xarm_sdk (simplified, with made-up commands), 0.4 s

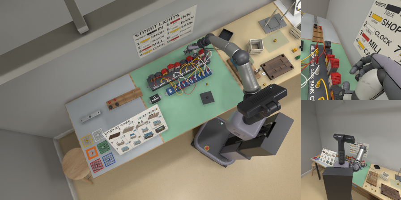R 589 -255 212, -4 44 -90, 95 29 10, 11, tips 14 23 90, 14 56 91, 5 37 62, -8 33 55. Base. Camera 295 443 1687, 22 -17 -96, -82 -56 -9
arm.set_servo_cartesian([589.2, -255.3, 211.9, 173.9, -25.7, 109.4])
arm.set_gripper_position(115)
arm.move_thumb(14.4, 22.7, 90.2)
arm.move_index(14.4, 55.9, 91.4)
arm.move_middle(5.2, 36.5, 62.4)
arm.move_ring(-8.2, 33.4, 55.5)
base.move(0.0, 0.0, 0.0)

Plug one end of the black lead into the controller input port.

arm.set_servo_cartesian([553.7, -352.1, 195.5, 177.4, -38.6, 90.9])
arm.set_gripper_position(118)
arm.move_thumb(14.3, 22.6, 90.2)
arm.move_index(13.8, 56.1, 91.4)
arm.move_middle(5.2, 36.4, 62.6)
arm.move_ring(-8.3, 33.4, 56.0)
base.move(-0.1, 0.2, 0.0)
